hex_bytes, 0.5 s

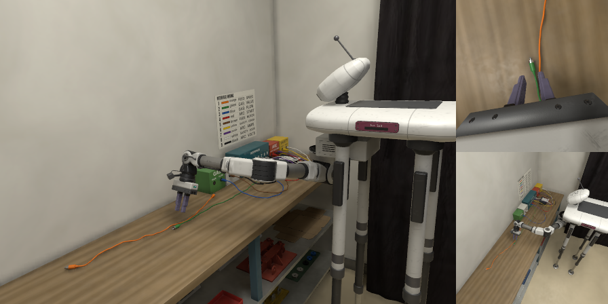R -248 588 1299, -26 91 -33, -79 -1 61, 26. Base. Camera 668, -2 26 97, 100 7 0

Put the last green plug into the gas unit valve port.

80080789E8108047ECC3C800800800
